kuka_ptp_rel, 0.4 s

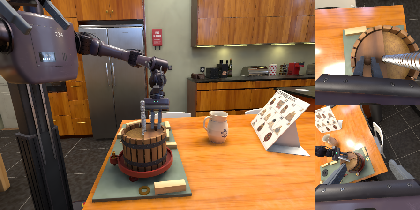R joints 5 113 34 131 -63 24 -32, 441 -224 1352, 55 29 -78, 20 -96 -21, 110. L joints 67 41 -79 84 -62 -1 -126, 553 113 987, 12 -42 -90, -96 -29 0, 17. Torso joints 866. Base. Camera 854 -511 1265, -41 88 -25, 91 41 -3

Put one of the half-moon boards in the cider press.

R: PTP_REL {A1 -0.06, A2 0.05, A3 0.01, A4 -0.04, A5 0.05, A6 0.00, A7 0.00}
L: PTP_REL {A1 -0.04, A2 -0.04, A3 -0.06, A4 -0.10, A5 0.05, A6 -0.03, A7 -0.09}
L: GRIP(31.8)
